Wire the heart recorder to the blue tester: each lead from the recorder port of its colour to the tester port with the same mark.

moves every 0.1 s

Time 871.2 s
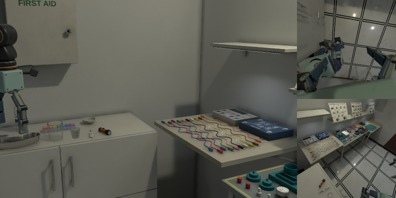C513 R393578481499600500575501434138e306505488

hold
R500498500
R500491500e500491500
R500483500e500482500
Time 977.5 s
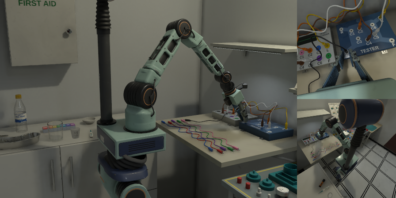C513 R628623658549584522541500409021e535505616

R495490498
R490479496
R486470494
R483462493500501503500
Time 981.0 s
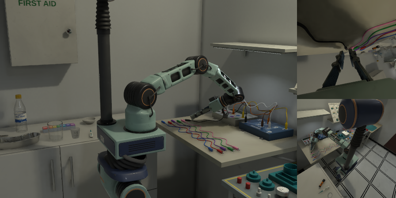C513 R566630693423553535459500409021e558547628

R485511506
R490512505
R494510503
R497506501
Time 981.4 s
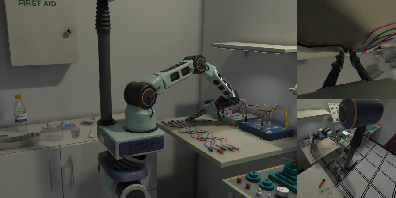C513 R562634695423553535458500409021e556547630

hold
R499505501500500500480
hold
hold
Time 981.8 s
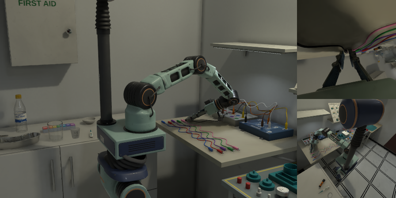C513 R561634695423553535459500409017e557547630

R499504502
hold
hold
hold
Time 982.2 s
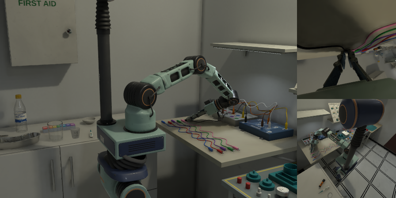C513 R561634695423553535459500409011e557547630

R500504502
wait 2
R500500502
R501496502500500497500
R502487502500497491500
R505479502500493484500
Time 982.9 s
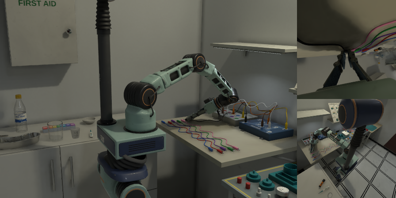C513 R562632696425557534460502408011e555543630

R510476505500490475500
R516476507499488469500
R521476509499487466500
R524478511500488466500
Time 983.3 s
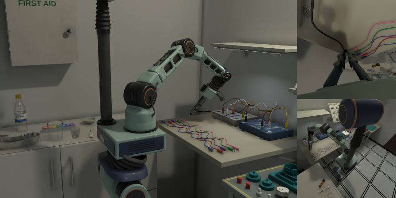C513 R568621698451584523480515403011e540526633

R528477513500487466500
R533475514499487466500
R539474517499487466500e465487509
R543473520499486465500
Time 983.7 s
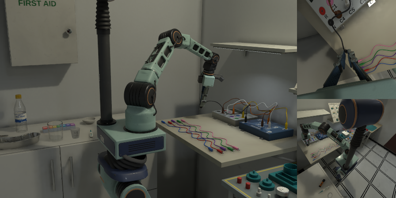C513 R582611704494598518508518402011e525517635

R545476521499485465500
R545482521499486466500
R537496517499488470500
R526510512499490476500
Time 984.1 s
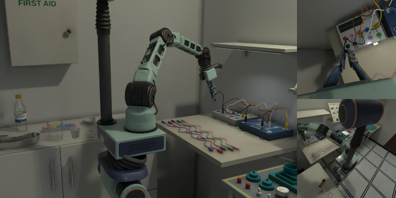C513 R600604713536591519535506406011e516517640

R514522506500493484500
R506528502500497492500
R502525500500499497500
R500516499
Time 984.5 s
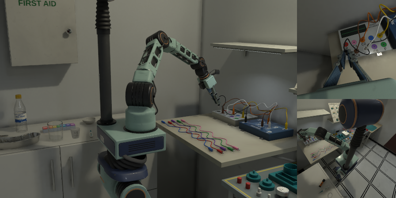C513 R604612714548585522541500409011e512520644

R500506499
hold
R500501500
hold
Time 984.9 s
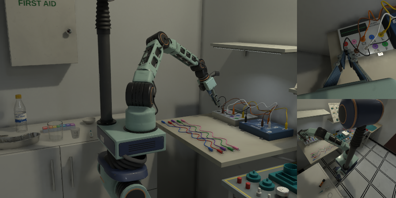C513 R604615714548585522542500409011e512521644

R500501500
R500504499
R500506499501500500500
R500507499
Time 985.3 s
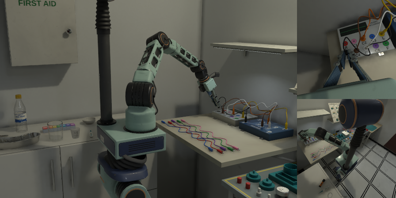C513 R604616714548585522542500409011e512521644

R500507500
R500507501
R500507501
R500508500
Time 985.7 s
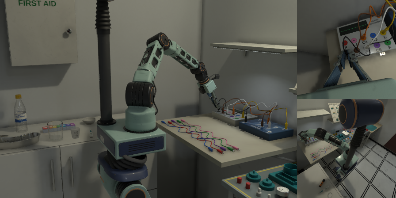C513 R604619714548584523541501409011e513522645

R500512499
R499515499499500501500
R499515498499500502500
R498516498498500503500
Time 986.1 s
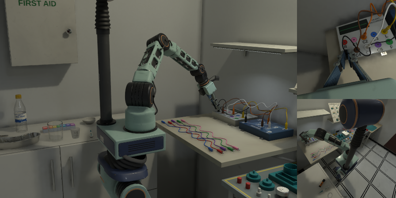C513 R604622714549584524542501409011e513523645

R498515498
R498513498
R498512499
R499507499498500502500
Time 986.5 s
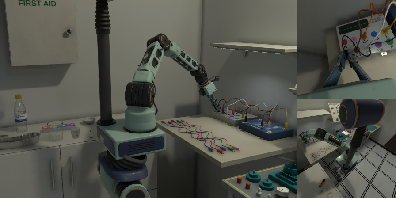C513 R604622714549584523542501409011e513524646

R499502500499500501500
R500501500500500500500
hold
hold
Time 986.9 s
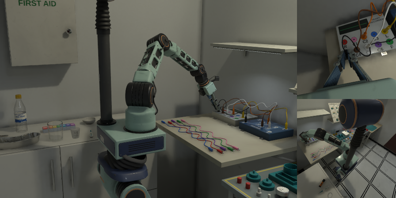C513 R604622714549584523542501409011e513523645

R500501500499500500510
hold
R500501500
hold
hold
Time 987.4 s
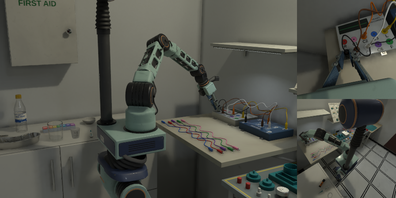C513 R604622714549584522542500409021e513524646

hold
R497495499
R494489497
R489477495
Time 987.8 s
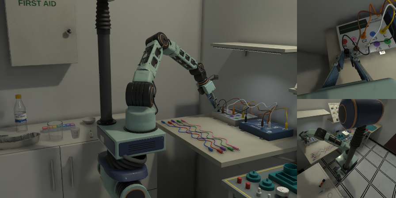C513 R602619713549584522542500409021e511522645

R486467493
R484461491497498501500
R485462486493496503500
R489474476486491505500
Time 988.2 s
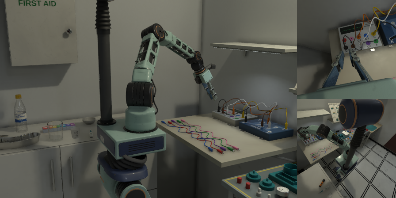C513 R596604709547586521545497411021e506511638

R493488465480485507500
R496501450475482509500
R497509440474481510500e514496492
R497514434473481510500
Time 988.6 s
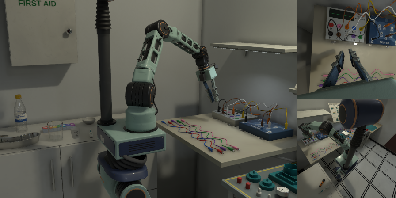C513 R594603686532595497570475433021e511507632

R498516432473481510500
R499517431473481510500
R499517430474481509500
R498517430473481509500
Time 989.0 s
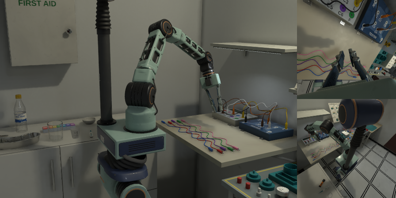C513 R593610656524592469589466468021e515506630

R498516431473481510500
R498517432473481510500
R498516432473481509500e500508509
R499517432473481509500e498511513
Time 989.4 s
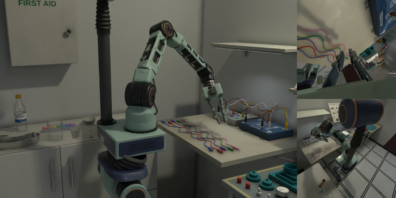C513 R592617626525578442596475507021e516508631

R500519434474481509500
R502521442475482508500
R502522452476483508500
R502518469482487506500
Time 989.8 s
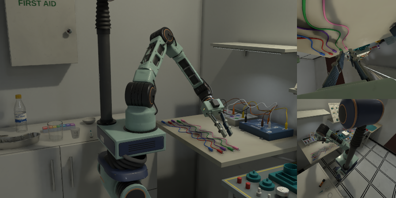C513 R593626604534558426592495538021e517516639

R502513482488491504500
R501506491
hold
R500500500500500500500
hold
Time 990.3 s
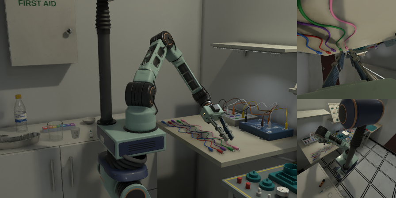C513 R593628600537553424590500543021e517520642

R500501500
R503502495
R506503490
R509505484500501500500
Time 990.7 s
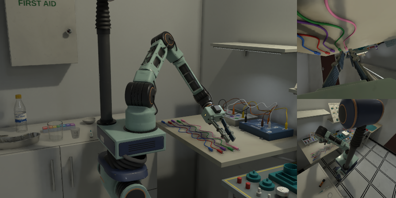C513 R595629598536553424590500543021e518521642

R510508481
R508511483500501500500
R505511489
R503509494
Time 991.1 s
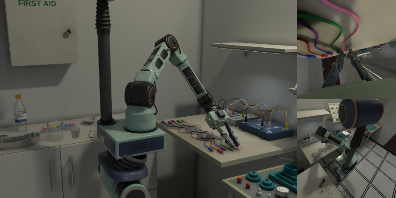C513 R598633592535553423591500541021e523525643

R502506498
hold
R500502500
R500502500500500500490
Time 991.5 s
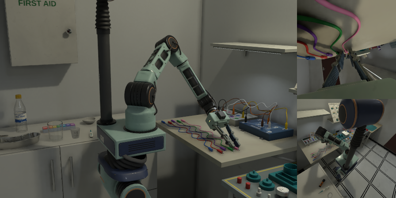C513 R598634591535553423591500542021e523526643

R500502500500500500490
R500502500501500500491
R500502500501500500488
hold
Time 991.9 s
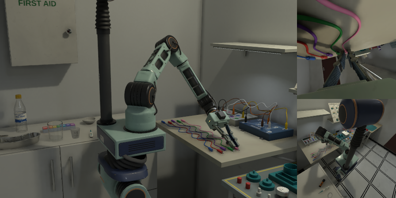C513 R598634591535553423591500541011e523526643

hold
hold
hold
R501498501
